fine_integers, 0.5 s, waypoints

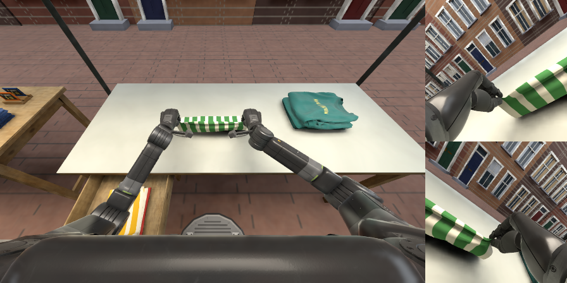R 573 -160 925, 54 0 -84, 84 0 54, 0, tips 13 39 125, 23 48 125, 1 51 126, -13 47 122, -27 49 110. L 572 176 925, 54 0 -84, -84 0 -54, 0, tips 14 -39 125, 22 -50 126, 3 -49 125, -13 -47 121, -27 -49 109. Base. Head 0 54. Camera 67 0 1447, 58 0 -81, 0 -100 0
57264,-16029,92463,18900,19003,5603,0,1255,3936,12481,2283,4848,12512,145,5061,12578,-1255,4729,12197,-2732,4883,10954,57189,17637,92527,-18991,18929,-5586,0,1442,-3871,12491,2198,-5037,12569,296,-4856,12491,-1284,-4715,12117,-2725,-4898,10933,0,0,0,10,9418

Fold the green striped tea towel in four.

52700,-16110,89117,18809,18875,5757,0,1924,7350,10842,1843,3151,11735,484,4160,12127,-1255,4723,12198,-2799,4947,10944,52677,17602,89267,-18874,18821,-5748,0,1956,-7238,10884,1855,-3008,11658,518,-4164,12085,-1281,-4697,12108,-2724,-4847,10928,-4,-2,0,-8,9413
